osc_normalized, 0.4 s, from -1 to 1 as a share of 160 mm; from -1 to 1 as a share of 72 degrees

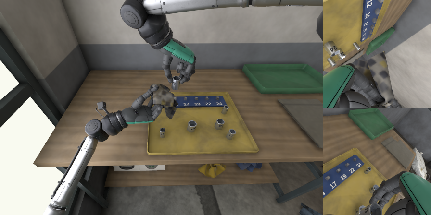R 519 -53 230, 1 2 -100, 23 -97 -1, 18, tips 16 28 124, 23 62 125, 6 61 125, -10 43 56, -22 42 51. L 503 9 196, 29 -61 74, -33 66 67, 0, tips 14 -37 125, 19 -51 126, 3 -49 125, -12 -47 122, -28 -49 109. Base. Head -1 39. Camera 128 -1 488, 71 -1 -70, -1 -100 0

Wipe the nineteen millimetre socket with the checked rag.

[0.120, -0.102, -0.119, -0.011, 0.000, 0.102, 0.94, 0.000, 0.000, 0.000, 0.000, 0.000, 0.000, 0.000, 0.000, 0.000, 0.000, 0.000, 0.000, 0.000, 0.000, 0.000, -0.005, -0.063, 0.000, 0.120, -0.007, -0.025, 1.00, 0.000, 0.000, 0.000, 0.000, 0.000, 0.000, 0.000, 0.000, 0.000, 0.000, 0.000, 0.000, 0.000, 0.000, 0.000, 0.000, 0.000, 0.000, 0.000, 0.000]
